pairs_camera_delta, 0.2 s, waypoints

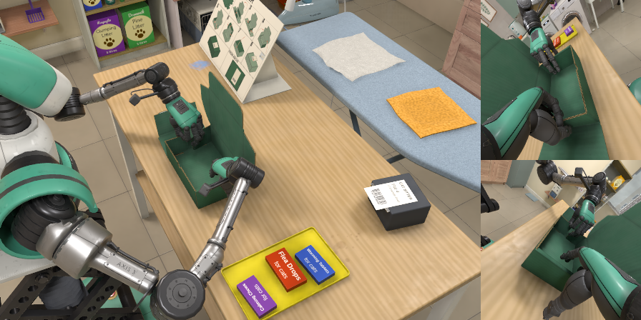R -46 78 1304, 0 60 80, -46 -71 53, 96, tips 15 -12 123, 23 104 125, 7 106 126, -10 40 66, -21 39 59. L -162 -56 1435, 7 70 71, -71 -47 53, 8, tips 16 -24 125, 20 -31 95, 4 -63 126, -13 -65 123, -16 -48 101. Base. Camera 1026, -3 -70 -71

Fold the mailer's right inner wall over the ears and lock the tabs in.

R: position x=+0 y=+7 z=+11 rotation rx=-1.6 ry=-1.1 rz=+0.6 thumb thumb_x=+0 thumb_y=+1 thumb_z=+0 index index_x=+0 index_y=+2 index_z=+0 middle middle_x=-1 middle_y=+0 middle_z=-1 ring ring_x=+0 ring_y=+2 ring_z=+7 little little_x=+0 little_y=+0 little_z=+0 | L: position x=+1 y=+8 z=+13 rotation rx=-0.7 ry=-1.3 rz=+1.1 grip=+1 thumb thumb_x=+0 thumb_y=-2 thumb_z=+0 index index_x=+0 index_y=-10 index_z=+11 middle middle_x=-1 middle_y=+3 middle_z=-2 ring ring_x=+1 ring_y=+7 ring_z=-1 little little_x=-13 little_y=-6 little_z=+5 | base forward=+0 left=+0 turn_left=+0.0
